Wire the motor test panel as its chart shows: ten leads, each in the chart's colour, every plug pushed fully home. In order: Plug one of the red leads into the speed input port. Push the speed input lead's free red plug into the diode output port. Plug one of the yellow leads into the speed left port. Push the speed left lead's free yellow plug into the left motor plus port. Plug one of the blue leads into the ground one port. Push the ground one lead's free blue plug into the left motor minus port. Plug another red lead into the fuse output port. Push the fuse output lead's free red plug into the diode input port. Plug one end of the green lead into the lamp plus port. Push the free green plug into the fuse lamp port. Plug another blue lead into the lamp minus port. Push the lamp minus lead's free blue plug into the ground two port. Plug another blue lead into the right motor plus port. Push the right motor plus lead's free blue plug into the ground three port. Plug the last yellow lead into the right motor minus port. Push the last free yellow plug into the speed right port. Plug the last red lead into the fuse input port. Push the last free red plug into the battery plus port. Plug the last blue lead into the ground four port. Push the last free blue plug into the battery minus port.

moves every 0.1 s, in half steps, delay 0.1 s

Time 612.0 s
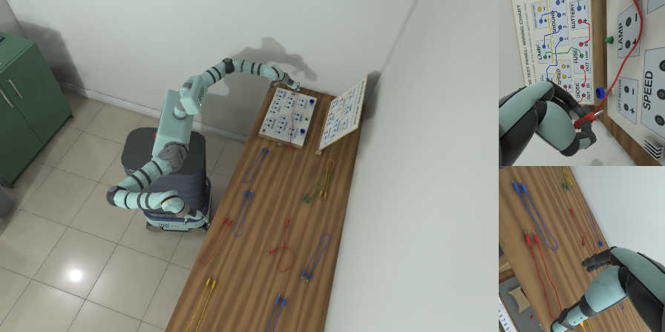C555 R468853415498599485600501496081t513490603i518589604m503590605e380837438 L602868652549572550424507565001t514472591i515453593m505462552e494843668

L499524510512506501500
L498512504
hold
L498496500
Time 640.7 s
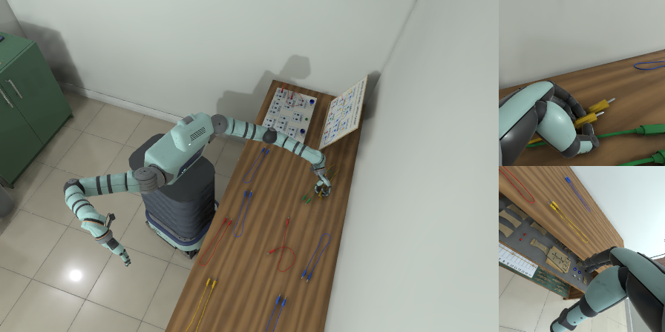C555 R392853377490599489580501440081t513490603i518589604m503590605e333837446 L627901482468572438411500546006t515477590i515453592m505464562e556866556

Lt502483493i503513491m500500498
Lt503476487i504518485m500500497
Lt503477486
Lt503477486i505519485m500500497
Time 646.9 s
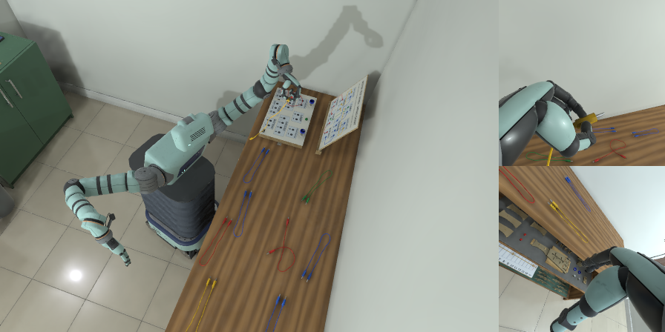C555 R392853377490599489580501440081t513490603i518589604m503590605e333837446 L562751507475561425405500532001t514472591i515454593m505463552e540794570

Lt502485492i503514491
Li503514490
hold
hold
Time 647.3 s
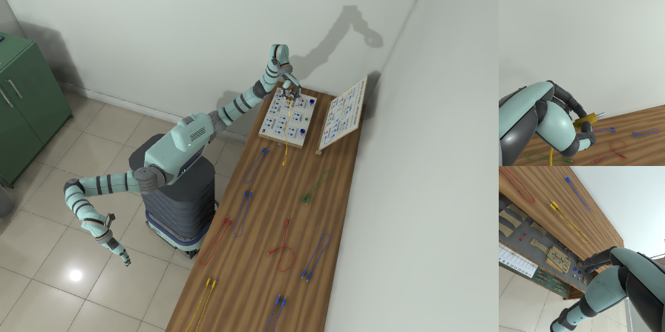C555 R392853377490599489580501440081t513490603i518589604m503590605e333837446 L562751507475561425405500532001t514472591i516454593m505463552e540794570

hold
hold
hold
hold
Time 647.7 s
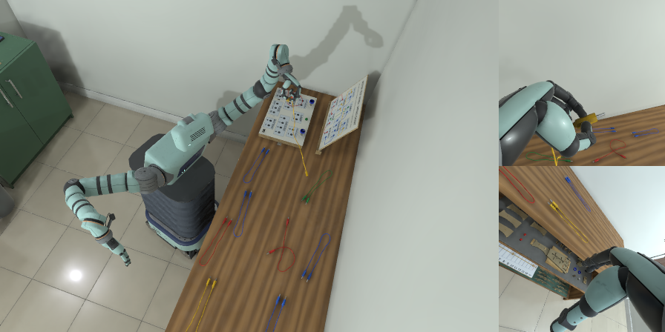C555 R392853377490599489580501440081t513490603i518589604m503590605e333837446 L562751507475561425405500532001t514472591i516454593m505463552e540794570

hold
hold
hold
hold
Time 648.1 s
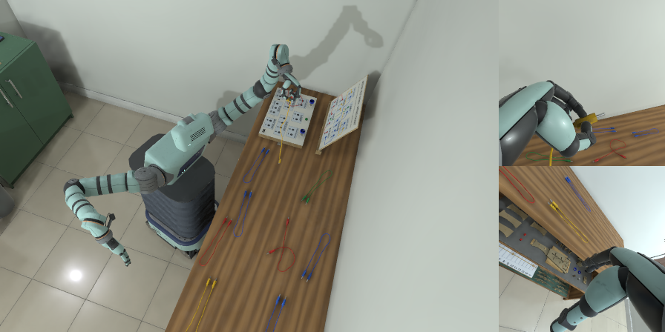C555 R392853377490599489580501440081t513490603i518589604m503590605e333837446 L562751507475561425405500532001t514472591i516454593m505463552e540794570

hold
hold
hold
hold
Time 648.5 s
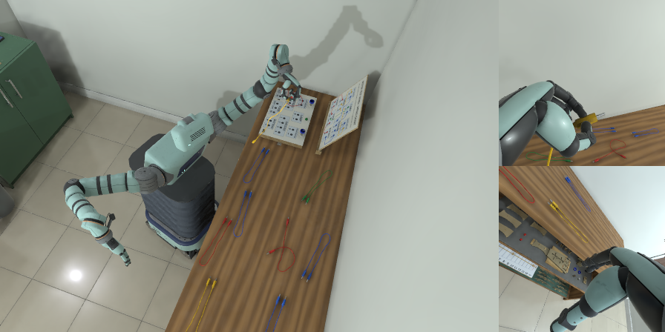C555 R392853377490599489580501440081t513490603i518589604m503590605e333837446 L562751507475561425405500532001t514472591i516454593m505463552e540794570

hold
hold
hold
hold
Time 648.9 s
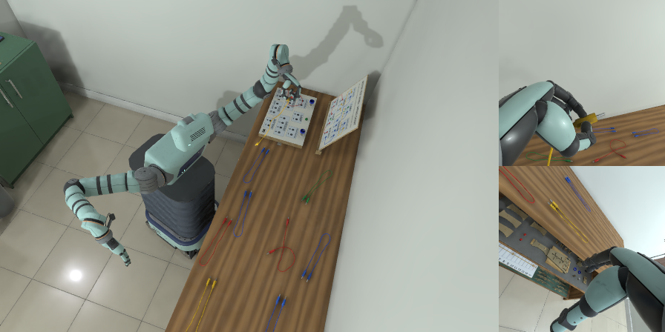C555 R392853377490599489580501440081t513490603i518589604m503590605e333837446 L562751507475561425405500532001t514472591i516454593m505463552e540794570

hold
hold
hold
hold
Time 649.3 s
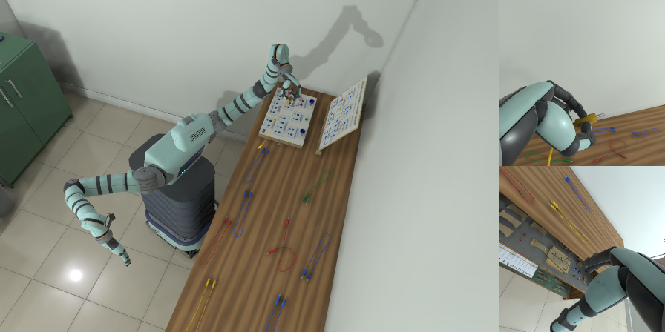C555 R392853377490599489580501440081t513490603i518589604m503590605e333837446 L562751507475561425405500532001t514472591i516454593m505463552e540794570

hold
hold
hold
hold
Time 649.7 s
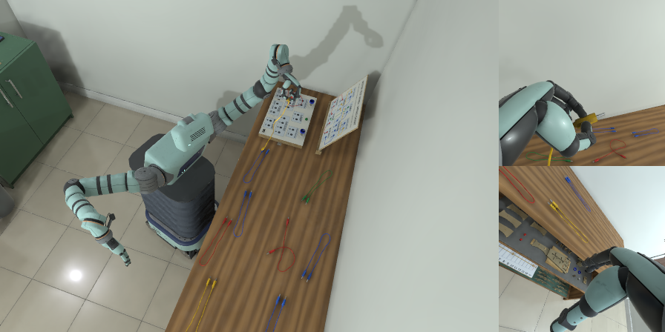C555 R392853377490599489580501440081t513490603i518589604m503590605e333837446 L562751507475561425405500532001t514472591i516454593m505463552e540794570

hold
hold
hold
hold
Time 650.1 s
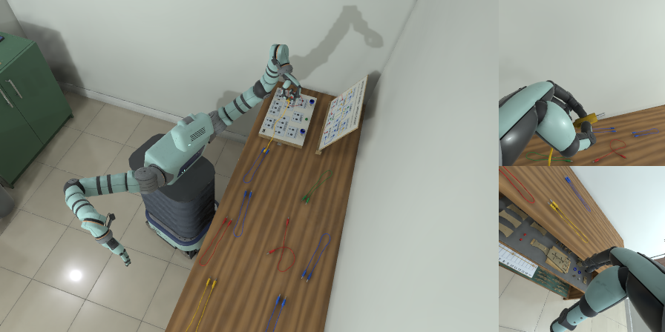C555 R392853377490599489580501440081t513490603i518589604m503590605e333837446 L562751507475561425405500532001t514472591i516454593m505463552e540794570

hold
hold
hold
hold
